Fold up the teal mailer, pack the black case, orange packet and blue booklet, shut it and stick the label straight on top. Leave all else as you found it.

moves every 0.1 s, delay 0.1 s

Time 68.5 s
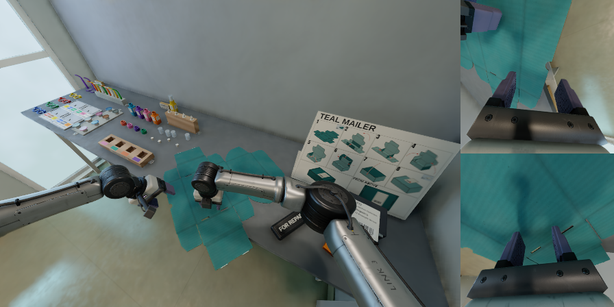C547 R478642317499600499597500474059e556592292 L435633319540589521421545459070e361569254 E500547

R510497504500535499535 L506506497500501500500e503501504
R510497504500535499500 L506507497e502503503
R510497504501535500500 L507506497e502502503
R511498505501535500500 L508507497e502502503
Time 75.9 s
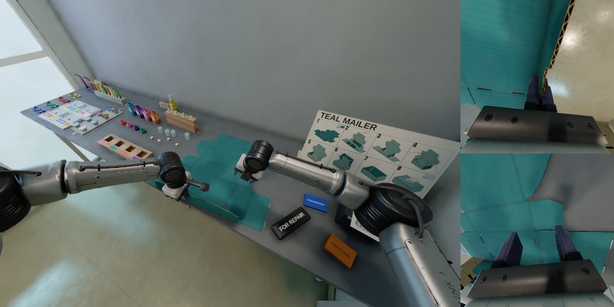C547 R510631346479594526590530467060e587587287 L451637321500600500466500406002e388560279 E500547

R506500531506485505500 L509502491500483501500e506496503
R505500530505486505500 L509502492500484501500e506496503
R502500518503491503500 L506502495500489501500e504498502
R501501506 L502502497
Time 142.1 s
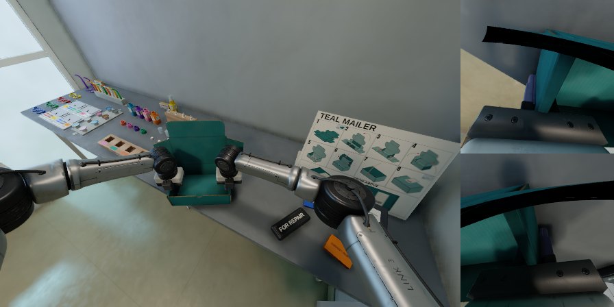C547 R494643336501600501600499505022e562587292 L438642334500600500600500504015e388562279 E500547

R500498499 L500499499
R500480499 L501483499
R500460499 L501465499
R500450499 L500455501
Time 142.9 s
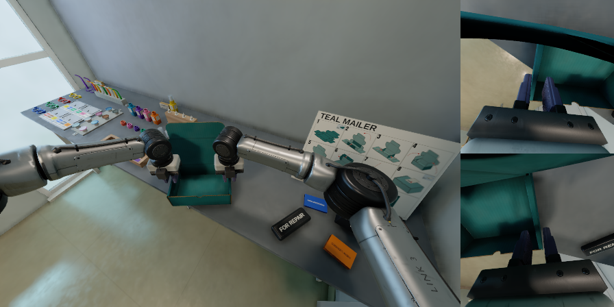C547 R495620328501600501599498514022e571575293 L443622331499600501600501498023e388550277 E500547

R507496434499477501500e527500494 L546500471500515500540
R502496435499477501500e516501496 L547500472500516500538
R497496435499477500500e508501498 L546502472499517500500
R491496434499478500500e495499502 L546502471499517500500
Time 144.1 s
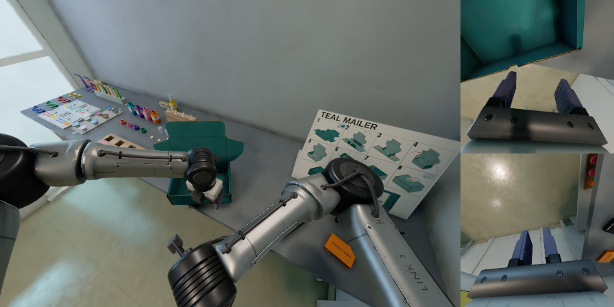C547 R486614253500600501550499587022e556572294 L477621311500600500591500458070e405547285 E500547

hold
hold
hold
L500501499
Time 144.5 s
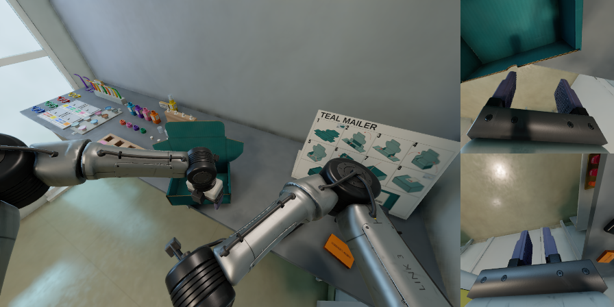C547 R486614252500600500550500587022e556572294 L477621311500600500591500458070e404547284 E500547

hold
L500501500
hold
hold
hold
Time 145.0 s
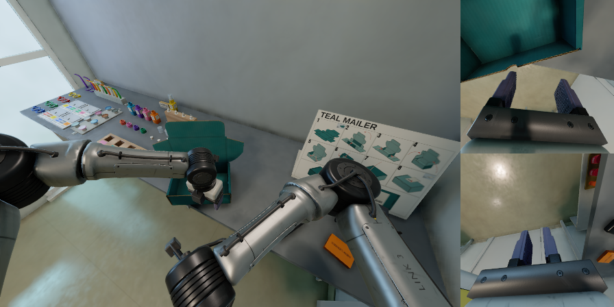C547 R485614252500600500550500587022e556572294 L477621311500600500591500458070e404547285 E500547

B500500497
B500500488
B500500474
B500500461
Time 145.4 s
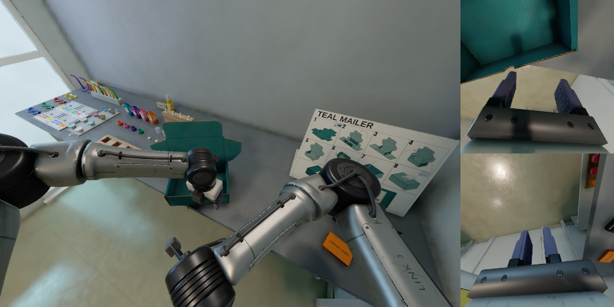C547 R485614252500600500550500587022e556572294 L477621311500600500591500458070e405547285 E500547

B500500449
B500500440
B500500432
B500500428
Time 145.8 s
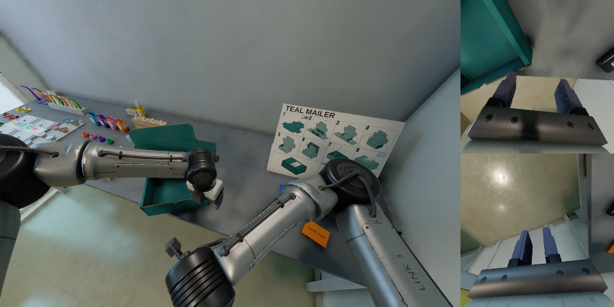C547 R485614252500600500550500587022e556572294 L477621311500600500591500458070e404547284 E500547

B500500425
B500500425
B500500427
R500500499 B500500433
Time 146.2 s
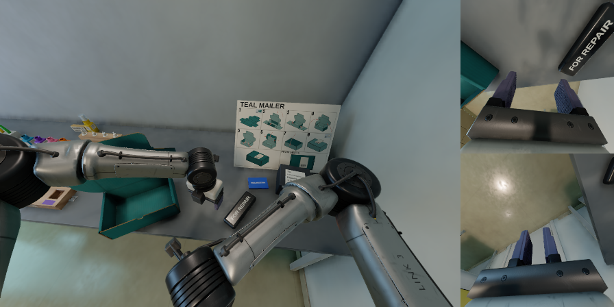C547 R486614252500600500550500587022e555573294 L477621311500600500591500458070e404547284 E500547

B500500441
B500500451
B500500462
B500500475
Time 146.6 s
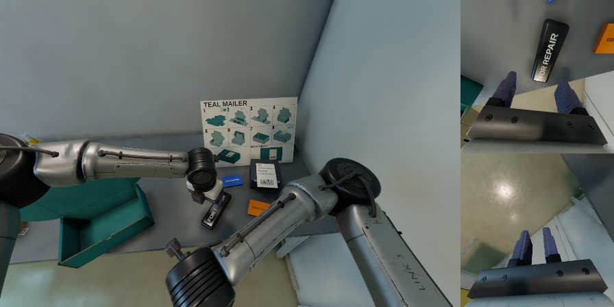C547 R486614252500600500550500587022e555573294 L477621311500600500591500458070e404547285 E500547

B500500488
hold
hold
hold
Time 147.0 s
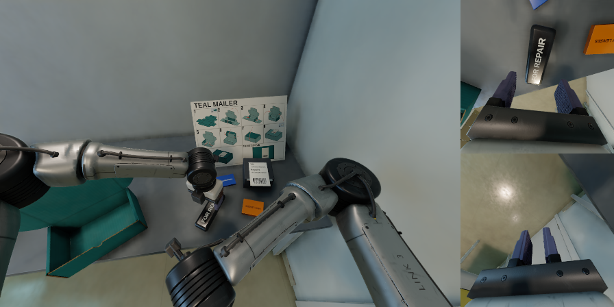C547 R486614252500600500550500587022e556572294 L477621311500600500591500458070e404547285 E500547

hold
L500509500
L500518501e504508505
L500522501e504508505
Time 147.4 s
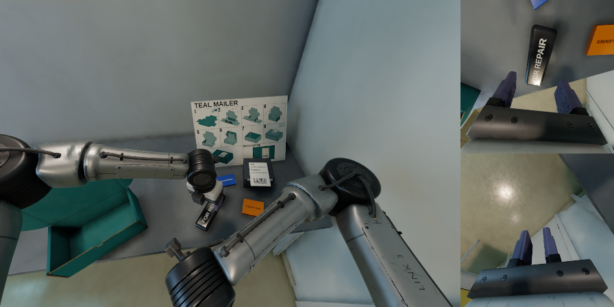C547 R486614252500600500550500587022e555573294 L477626311500600500591500458070e405550285 E500547

L501520501500501500500
L500513500
L500504500
hold
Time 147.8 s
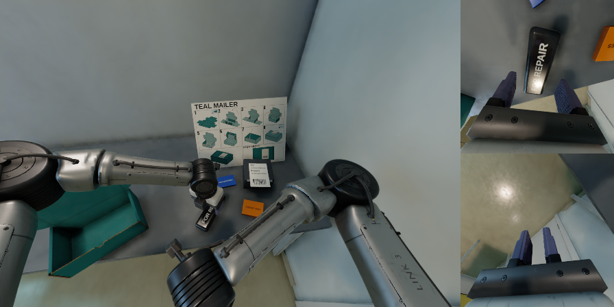C547 R486615252500600500550500587022e555574294 L477632311500600500590500457070e406553287 E500547

hold
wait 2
L501499500
hold
hold
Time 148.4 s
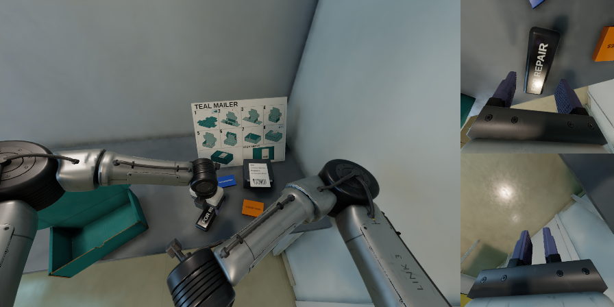C547 R486615252500600500550500587022e556574294 L477632311500600500590500457070e406553287 E500547

hold
L502513499500500500497
L504525499500500500497
L504527499
L502522499
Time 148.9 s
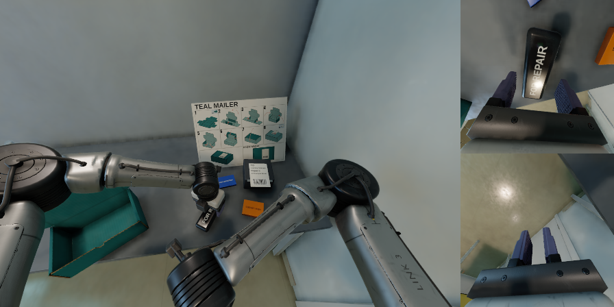C547 R486615252500600500550500587022e556574294 L478637311500600500590500457070e408557288 E500547

L500517500
L500511500500501500497
L500506500
L500502500500500500497
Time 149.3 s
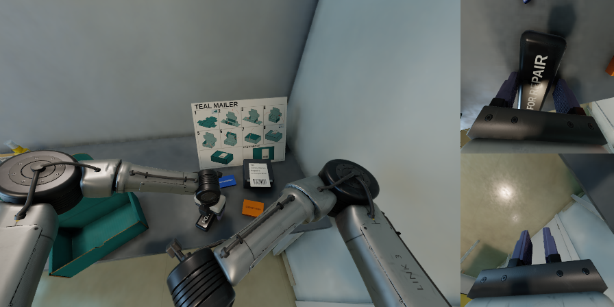C547 R486615252500600500550500587022e556574294 L478645311500600500590500456064e409562289 E500547

L500500500
L500499500500500500497
hold
L500500500500500500497
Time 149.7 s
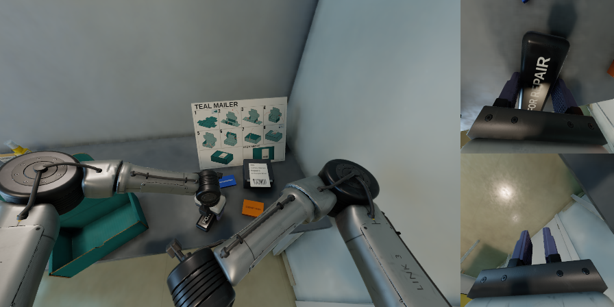C547 R486615252500600500550500587022e556574294 L478645311500600500590500456058e409562289 E500547

hold
L500500500500500500497
hold
L500500500500500500497
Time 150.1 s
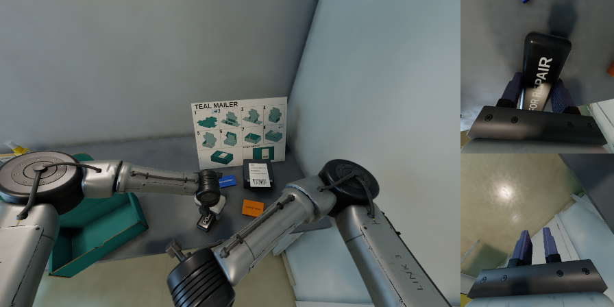C547 R486615252500600500550500587022e556574294 L478645311500600500590500456052e409562289 E500547

hold
L500498500
L500487500e498488498
L500473500500502500500
L499462501500503500500
L496459502500504500500
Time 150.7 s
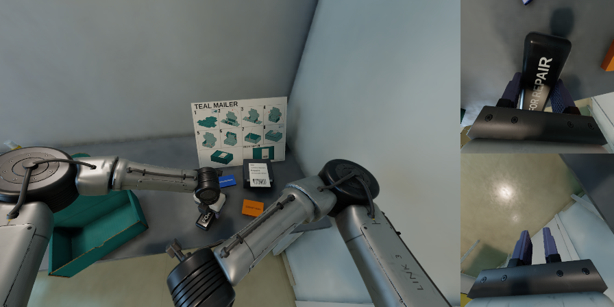C547 R486615252500600500550500587022e555573294 L478637311500600500589500455052e407555287 E500547

L486463505500505500500
L474471508500506500500e476484487
L460481512500507500500e469490484
L449489516500507500500e463497481
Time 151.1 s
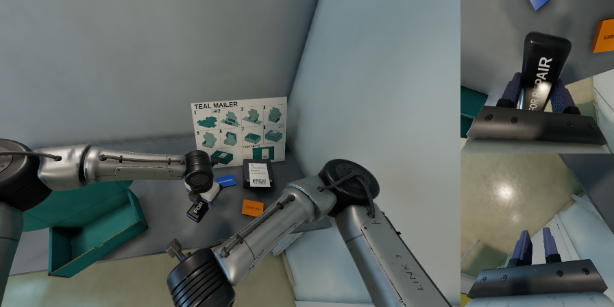C547 R486615252500600500550500587022e555573294 L473624313500600500586500449052e401550284 E500547

L444495517500507500500e461503479
L443496517500507500500e464504479
L444496514500507500500e467503478
L446497510500507500500
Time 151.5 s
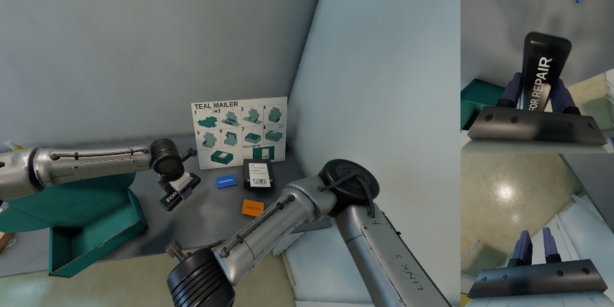C547 R486615252500600500550500587022e556574294 L446620320500600500579500439052e382550273 E500547

L449498501500507500500
L451498491500506501500
L453499481500506501500
L456500473500505500500e467503462
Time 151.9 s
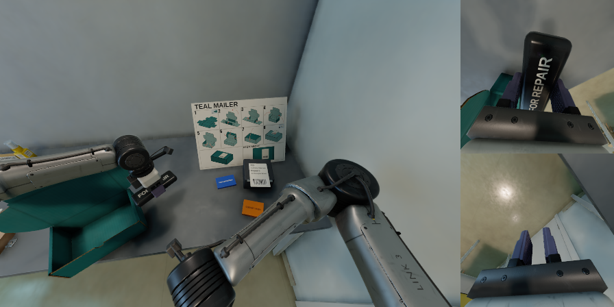C547 R486615252500600500550500587022e556573294 L424619319500600500573500431052e367553260 E500547

L457501469500505500500
L458501468500505500500
L459501468499505500500
L459501469499505501500
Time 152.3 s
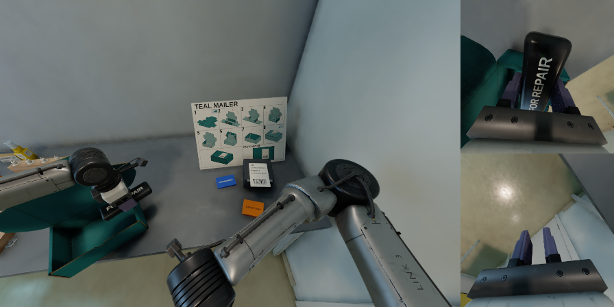C547 R486615252500600500550500587022e556573294 L406619306501600500567500426052e354557241 E500547

L459501468500505501500
L462501470500505500500
L476500481
hold
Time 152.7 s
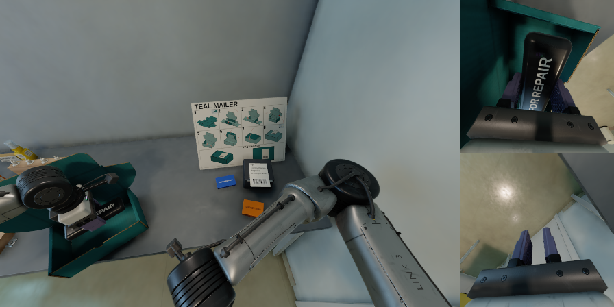C547 R486615252500600500550500587022e556573294 L389620293500600500561500421052e346564223 E500547

hold
hold
hold
hold
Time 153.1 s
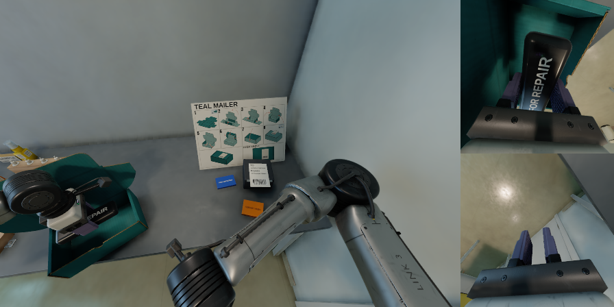C547 R486615252500600500550500587022e555573294 L388620292500600500561500421052e346564223 E500547

hold
L499500500
L499500500
hold
